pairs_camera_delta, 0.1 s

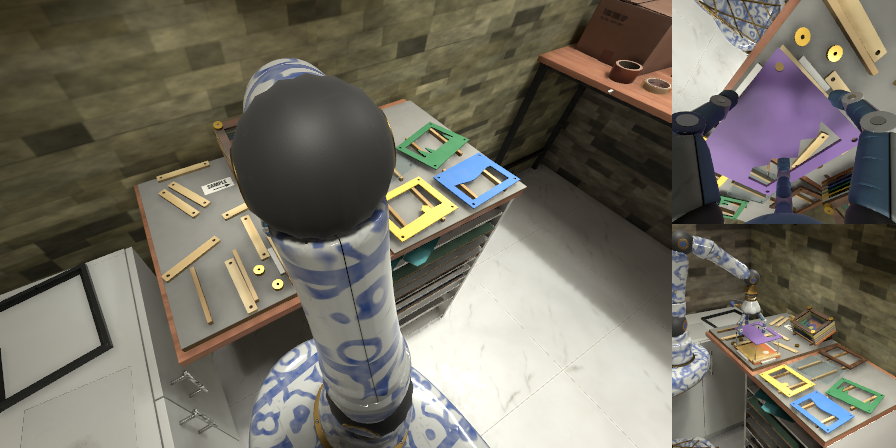R -74 1 690, 0 64 77, -70 -55 46, 111, tips 0 -64 147, 55 31 147, -55 31 147. Base. Camera 664, 0 -64 -77

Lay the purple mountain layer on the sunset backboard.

position x=-1 y=+5 z=+3 rotation rx=+0.0 ry=+1.0 rz=+0.3 grip=-15 thumb thumb_x=+0 thumb_y=+9 thumb_z=+1 index index_x=-13 index_y=-6 index_z=+1 middle middle_x=+14 middle_y=-8 middle_z=+0
